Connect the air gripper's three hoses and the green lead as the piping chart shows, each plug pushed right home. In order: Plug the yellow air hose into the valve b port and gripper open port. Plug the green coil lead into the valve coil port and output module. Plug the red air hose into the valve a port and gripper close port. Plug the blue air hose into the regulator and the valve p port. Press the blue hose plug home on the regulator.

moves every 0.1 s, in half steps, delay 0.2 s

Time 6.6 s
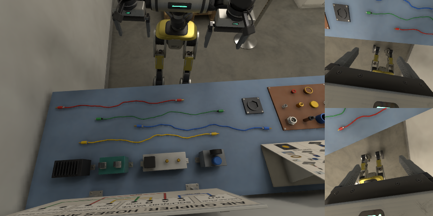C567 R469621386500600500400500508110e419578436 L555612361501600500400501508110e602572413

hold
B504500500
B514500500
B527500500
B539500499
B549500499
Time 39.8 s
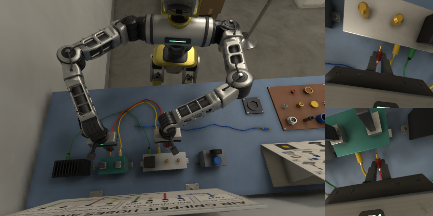C567 R436685274502598478400500494013e410619353 L505685278501598478400500494013e567619322

R499498485 L501498485
R502500484 L502500484
R503502480497498501500 L502500479498500499500
R500500477 L503500475496500500500
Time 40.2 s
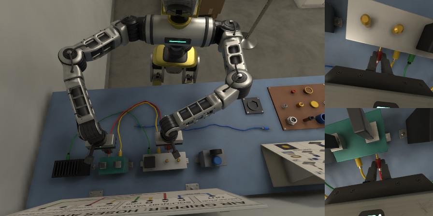C567 R436685271502598478400500494013e412619350 L505685275501598479400500494013e566620322

R500500472496500500500 L503500469494500500500
R500500472 L503500469
R501500468494500500500 L502500467
L501500468493500502500
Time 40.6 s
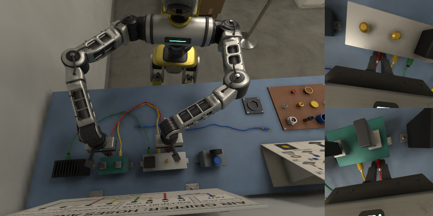C567 R436685269501598478400500494013e415620348 L505685273502598478400501494013e564621322

hold
R501500487496500499500 L501500485496500500500
R499500497498500499500 L500500496499500502500
R499500504500500500500 L499500502
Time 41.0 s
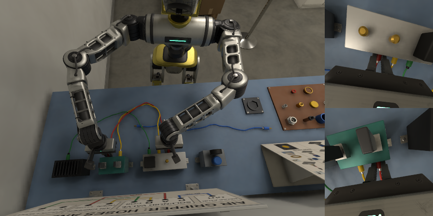C567 R436685268501598478400500494013e415621348 L505685272502598478400501494013e564621322

R499500508 L500500506500500500500
R499500508 L500500506502500501500
R500500506 L500500504
R499500502 L500500500500500500500
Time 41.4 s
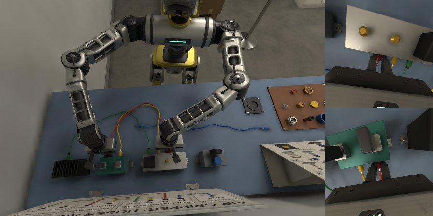C567 R436685268501597478400500494013e414620349 L505685272501598478400500494013e565620322

R500500500 L501500496
R500500500
R500500500
hold
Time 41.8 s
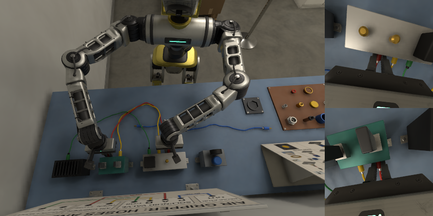C567 R436685268501598478400500494013e414620348 L505685272501598479400500494013e565621322

hold
hold
R500500500500500500515 L501500498500500500515
hold
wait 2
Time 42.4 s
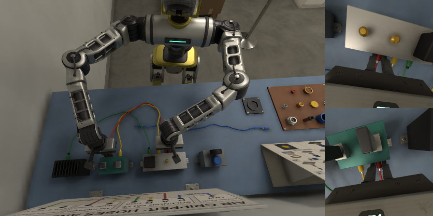C567 R436685268501598478400500494028e414620348 L506685272501598479400500494028e565621322

R498486506500502500500 L500482506500498500500
R499460515500506500500e491472512 L502452516500494500500
R502448522500514500500 L524440526500488500500
R510458525500526500500 L561452530500478500500e564456505
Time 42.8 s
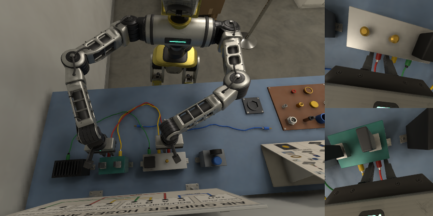C567 R436681269501598478400500496028e413618350 L506680273502598479400500492028e566618322

R519474524500534500500 L588474527500470500500e582460510
R526484527500536500500 L600492523500466500500
R530490529500534500500 L605500523500466500500
R530494527500534500500 L605502521501466498500
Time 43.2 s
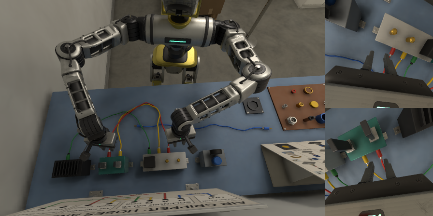C567 R440674276495597478402500522028e412613352 L525673280506597479405499469028e583610325

R532500527500536500500 L605504521503468499500
R532502527501536498500 L605504521502468501500
R532502527500536500500 L605502521500468500500
R532502527500536500500 L604500520501468498500
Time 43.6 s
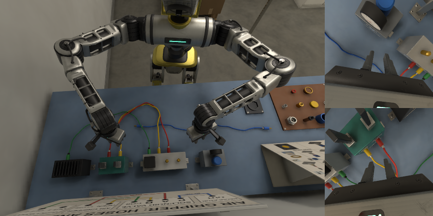C567 R447674282490597480412500547028e413610352 L548674285511598481415499447028e602609330

R532502527500536500500e513484494 L604502520501466498500
R532500527500536500500e515482493 L603502522500466500500
R534500528501536498500e516488491 L603502522500468500500
R534502530503536499500e517492489 L604502520501468498500
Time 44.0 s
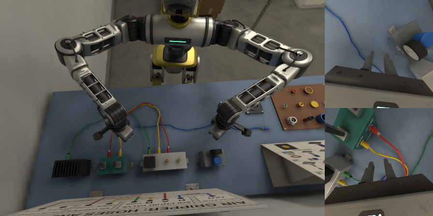C567 R453674287485597483425500567028e416607351 L568674289515598484429499429028e618610340

R532502527502536501500e520490488 L604502520503468499500
R534502528500536500500 L603502522502468501500
R534502530500536500500 L603502522500468500500
R534500528500534500500 L603502522501468498500
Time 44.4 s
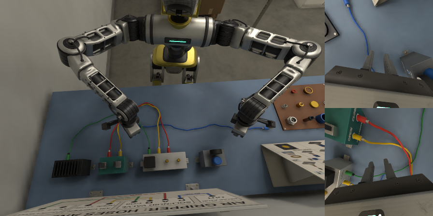C567 R461674293481597488446500584028e420605348 L591675294518598489448500414028e631613352

R532502527500534500500 L603502522501468498500e535512554
R532504527500536500500 L603502522501466498500
R532506527500536500500 L604502520498466499500
R534512528500536500500 L604504520500468500500
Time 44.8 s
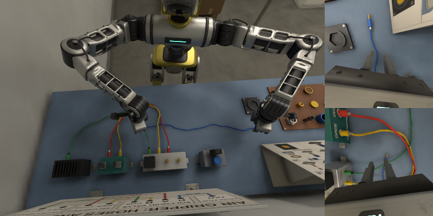C567 R468675300478597493471500596028e424604346 L614675299521598494471500404028e639617364

R527520523500536500500 L589516515500470500500
R514532514500534500500e515508489 L562538505501474498500
R506532507501526498500e510510491 L537540499501480498500
R502520501e504506495 L514522497
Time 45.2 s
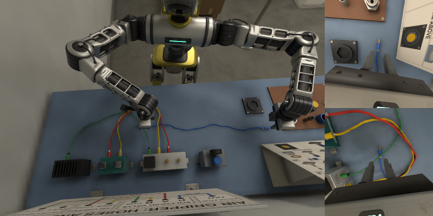C567 R473679305477597499497500600028e428605343 L633679302522598498494500400028e643622371

L501508498
L498502499
hold
R500500500
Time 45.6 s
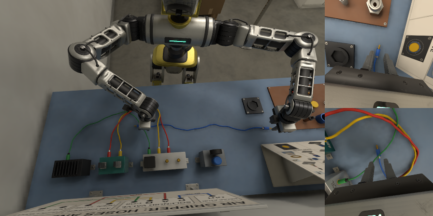C567 R474682305478598501502500600028e429606342 L634682301522598499498500400028e642622371

hold
R506506500499500502494 L500504500
R517518500 L498514499
R523528500 L498522499
R523534500 L497526501
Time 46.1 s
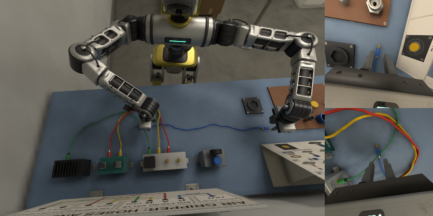C567 R475683305477597500502500600022e430606341 L634684301522598499498500400028e642622370

R515538501 L497526501
R500540500 L498528499
R483536500 L498526499
R468524500 L500524500
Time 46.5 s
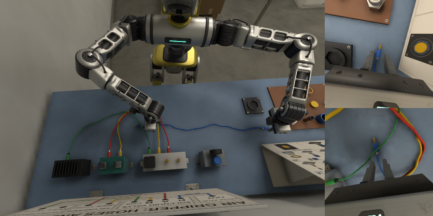C567 R478691305477597501502500600022e433611339 L634689301522598499498500400028e642623370

R461514502 L500520500
R463506501 L500516500
R470504501 L500514500
R478500500e488494508 L500510500
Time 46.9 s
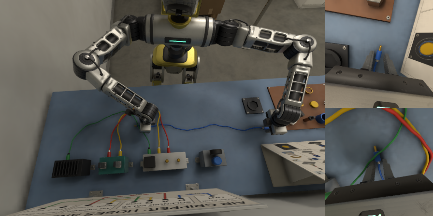C567 R470695305477597500502500600022e428613341 L634694301522598499498500400028e642624369

R485500501 L500506500
hold
hold
R500500500500500500477 L500500500500500500471
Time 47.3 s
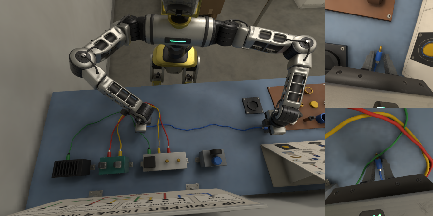C567 R467695305477597500502500600022e426612342 L634695301522598499498500400028e642624369

hold
hold
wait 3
R532496500 L500474500500502500500
R561488498 L497448501500504500500
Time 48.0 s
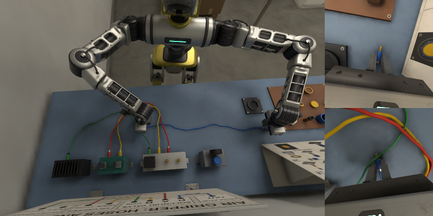C567 R467695305477597500502500600013e426612342 L634695301522598499498500400013e642624369

R563468498500494500500 L493436502499514502500
R550450498498486499500 L483438500497526501500
R531448497497476497500 L461450496497532501500
R519456496497468497500e501472509 L444466496499532502500
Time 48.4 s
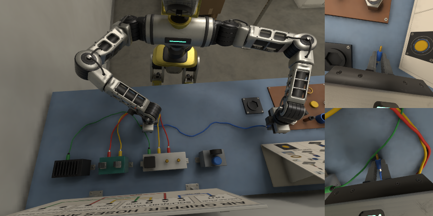C567 R478690305477597499499500600013e433610339 L632685301521598497490499401013e643623372

R515462495499464497500 L432482493499532502500
R521464495499462497500 L429492494497532503500
R529470492497464497500 L427498494497532503500
R534476489497464497500 L427500494499532504500
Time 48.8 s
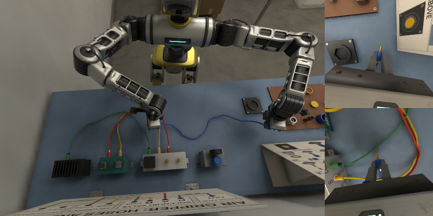C567 R483681304480598493475502597013e433605341 L620678300519598490466497406013e642622370

R537484486499462497500 L427502494499532504500
R540492485497462497500 L427502494497532503500
R542498486497464497500 L427500496497530503500
R544500487497464497500 L427500496497530503500e482484469
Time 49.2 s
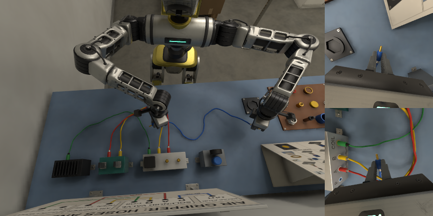C567 R492676301486598485446505584013e436605339 L602678299513598484441494419013e640620364

R542502486497464497500 L427502494497532503500
R544504487498464495500e521506491 L427500494499532504500
R544504487498464495500e521508491 L427500496499532504500
R542504486497464497500e521508491 L429500496497532503500
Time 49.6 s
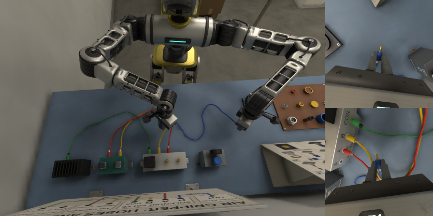C567 R500677298492598480427508568013e441606337 L588678298508598480426492433013e635617357

R541504483497464497500 L427502496497532503500
R541504482497464497500 L427500496497532503500
R539506481497464497500 L427500494497532503500
R538508478497464497500 L428502492497532503500
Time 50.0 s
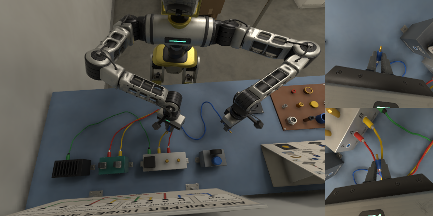C567 R509678295500597477412511546013e445609335 L572678297500597477412489454013e629615349

R532512474497464497500 L431506484497530503500
R527514470497464497500 L436512476499530504500
R519516467497464497500 L455518461499530504500e466504470
R511516466497464497500 L476524452497528503500e474508477
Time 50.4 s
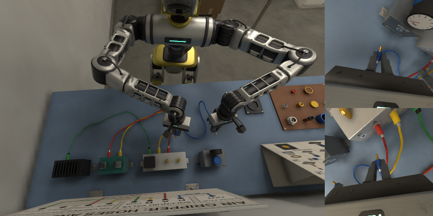C567 R517680289510597477402514516013e448614333 L555680293492597476403487479013e621615341

R507518466498472499500 L494522455497520501500
R504516467498484499500 L500518466498510499500
R503510480 L502510479
R499504491 L501504492
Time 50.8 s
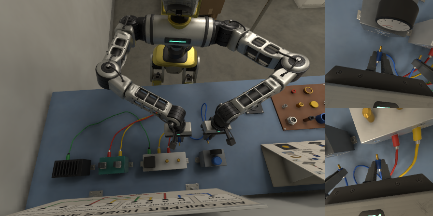C567 R519684282515596478401515495013e451619332 L552685284487596477401486494013e617617337

R499500497500500500500
R501500498
hold
hold
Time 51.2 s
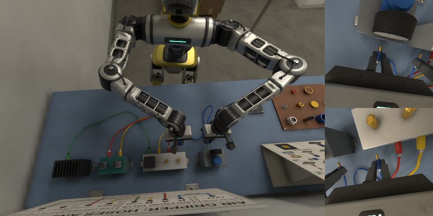C567 R519684280516596478401515495013e451620332 L552685283487596476401486494013e616618337

hold
hold
hold
hold
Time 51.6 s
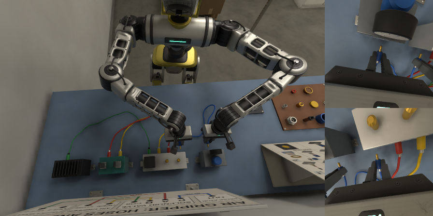C567 R519684280516596478401515495013e451620332 L552685283487596476401486494013e617618337

hold
hold
hold
hold
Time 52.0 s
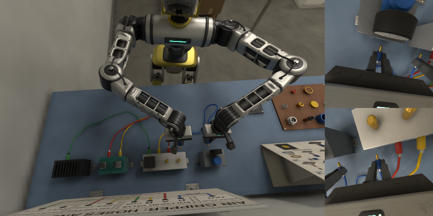C567 R519684280516596478401515495013e451620332 L552685283488596476401486494013e617618337

hold
hold
hold
hold
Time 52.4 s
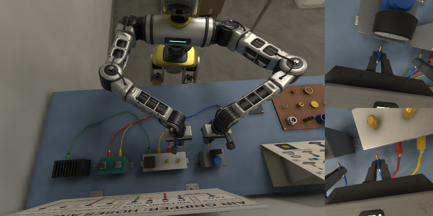C567 R519684280516596478401515495013e451620332 L552685283487596476401486494013e617618337

hold
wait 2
R491502495 L507500494502500501500
R485502488500498500500 L512498490
R488502487 L512498485
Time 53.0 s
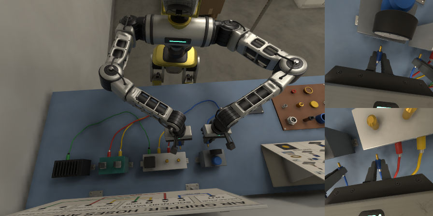C567 R519684280516596478401515495013e451620332 L552685283487596477401486494013e617618337

R494502487 L508500486
R497500486e506494500 L503500486
R499500485e509498499 L499498485
R501498481497500501500e511504498 L500498483
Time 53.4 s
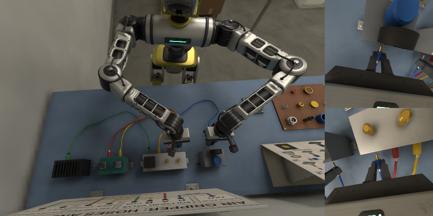C567 R517685277516596479401515494013e451620332 L554685279487597477401486494013e616618336

R502502479496500500500e511504498 L502500479497500501500
R501500475 L501500475496500500500
R501500470 L501500470
R503500471496500499500 L503500471496500500500
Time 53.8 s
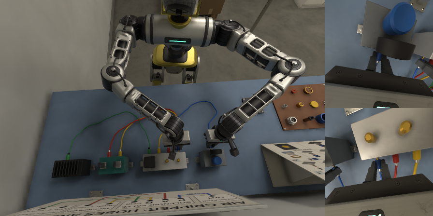C567 R517685274516596477401514493013e454621331 L554685277487596477401485494013e615619335

R501500468 L501500468
R501500468 L501500468
R502500477 L500500477
R501500487 L501500487497498501500
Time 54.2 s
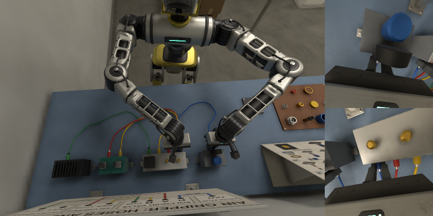C567 R517685273516596479401514493013e456622331 L554685275487597478401485495013e614619335

R499500497498502499500 L500500496500498500500
R499500504 L499500504
R499500508500500500500 L499500508502500501500
hold
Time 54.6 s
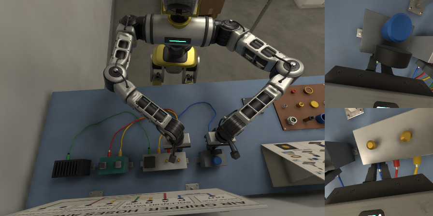C567 R517685273516596478401515494013e454622331 L554685275487597477401485494013e614619335

L500500506
R499500502 L499500502
R500500500 L501500498
R501500498 L501500498500500500500
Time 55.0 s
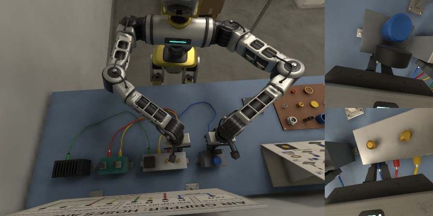C567 R517685273516596477401515493013e454622331 L554685275487597477401485494013e615619335

hold
hold
hold
hold
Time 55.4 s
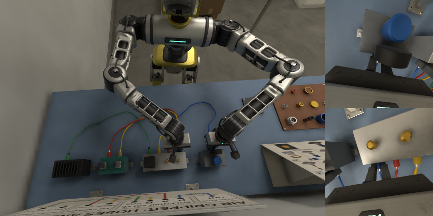C567 R517685273515596478401514494013e454622331 L554685275487597478401485494013e614619335

hold
R501500498
hold
hold
R501500498500500500515 L500500500500500500515
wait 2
L500500500
R496486505 L502484505
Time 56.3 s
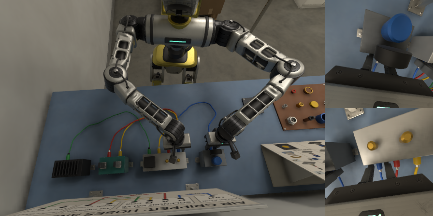C567 R517685272515596478401514494028e455622331 L554685275487597477401485494028e614619335

R492458516 L504456517
R490432531e468456511 L505434532
R492424548e464444516 L501424548
R496424561 L497424559
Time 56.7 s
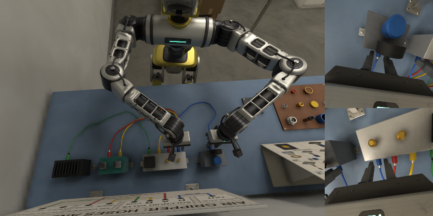C567 R516677276516596478401514494028e451617332 L555677279487597477401485494028e617616338

R498428566 L494426566e521464529
R501432569 L491432569e517466528
R502436567 L491436567e516472525
R499446558 L493446557e513476522
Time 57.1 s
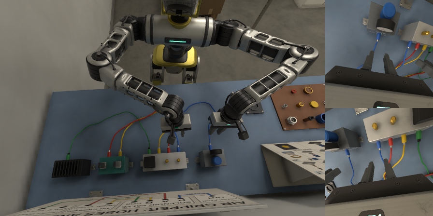C567 R515659292516596478401514493028e444606337 L554659294487596477401485494028e622608344

R501460543 L494460543
R501478526 L496478526
R500490511
L499498502
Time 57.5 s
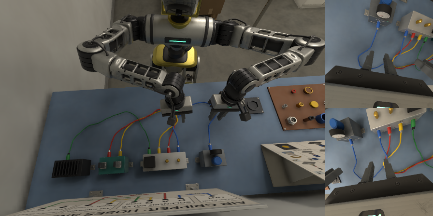C567 R515651300515596478401514494028e441600340 L553651302487596477401485494028e624604348

hold
hold
hold
hold
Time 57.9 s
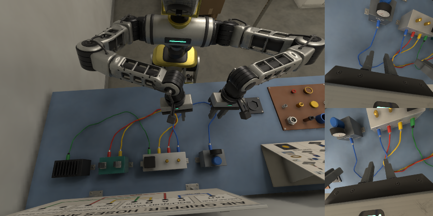C567 R515651300515596478401514494028e440600340 L553651302487597477401485494028e624604348

hold
hold
hold
hold
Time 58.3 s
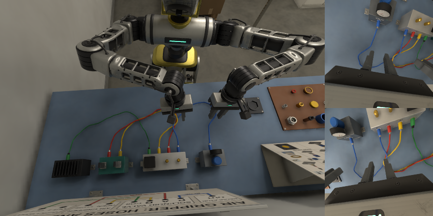C567 R515651300515596478401514494028e440600340 L553651302487597477401485494028e624604348

done
